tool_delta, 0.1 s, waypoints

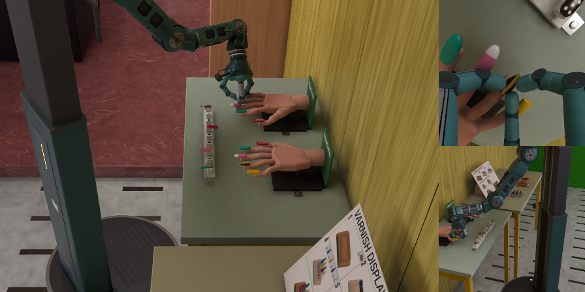R 97 1086 1610, 3 100 -5, -17 5 98, 14, tips 0 -17 137, 12 7 136, -13 7 137. Base. Camera 1151, 2 63 78, 100 -3 0

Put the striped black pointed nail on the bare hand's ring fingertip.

R500500500499500500506t500497500i503502500m497502500 B501500500
